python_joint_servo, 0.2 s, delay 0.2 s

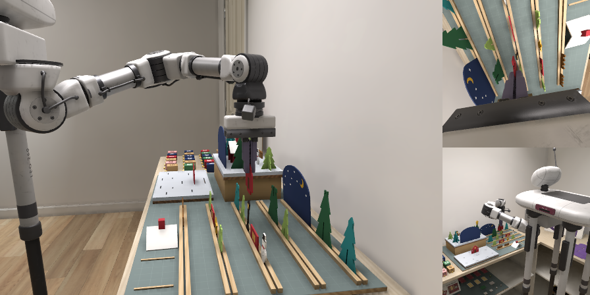R joints -42 108 92 103 72 83 31, 730 -92 163, 0 -1 -100, -100 1 0, 2. Torso joints 642. Base. Camera 571 -772 334, 13 98 -17, 99 -14 -1
arm.servo_j([-0.731, 1.892, 1.613, 1.794, 1.265, 1.454, 0.545])
arm.gripper.move(0.002)
torso.move(0.642)
base.move(0.000, 0.000, 0.000)

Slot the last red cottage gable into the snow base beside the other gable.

arm.servo_j([-1.031, 1.894, 1.560, 1.974, 1.262, 1.452, 0.658])
arm.gripper.move(0.000)
